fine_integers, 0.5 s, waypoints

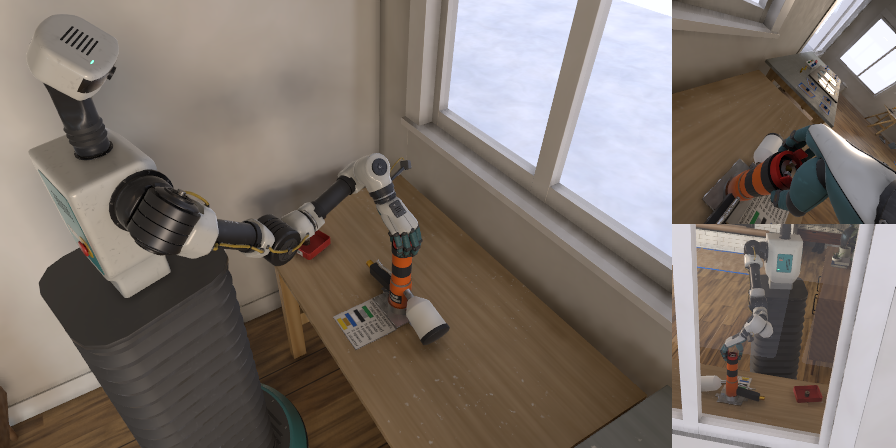R 556 -286 256, 0 0 -100, -8 -100 0, 49, tips 9 15 124, 23 78 126, 5 80 126, -13 71 122, -27 73 109. Base. Camera -222 -911 1213, 49 56 -66, 72 -69 -5
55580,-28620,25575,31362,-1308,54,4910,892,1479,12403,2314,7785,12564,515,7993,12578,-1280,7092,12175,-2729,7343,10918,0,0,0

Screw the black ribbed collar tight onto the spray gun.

55515,-28572,25578,31379,-979,12,3491,1526,2580,12326,2237,7215,12466,365,7535,12479,-1282,6992,12057,-2722,7377,10918,0,10,0
